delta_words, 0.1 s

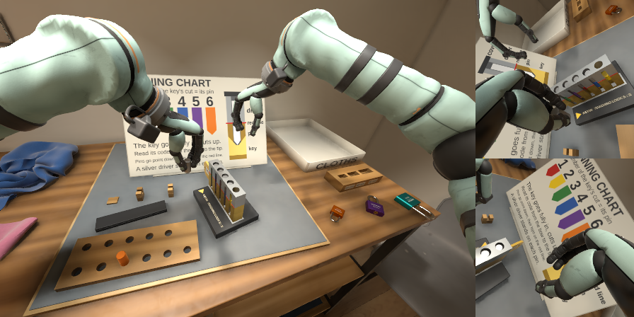R 36 186 397, 1 100 -10, -74 7 67, 27, tips 12 20 105, 18 59 105, 4 60 106. L -78 217 287, -2 100 0, -63 -1 -77, 6, tips 13 -30 105, 18 -49 106, 2 -49 106. Base. Head -16 17. Camera 374, 5 57 82, 100 -9 0

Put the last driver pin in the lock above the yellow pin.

R right 0 open 1t500500500i500500500m500500500 L right 55 down 1 near 9 cw 6 close 6t499494498i500502499m501504498 B500500500
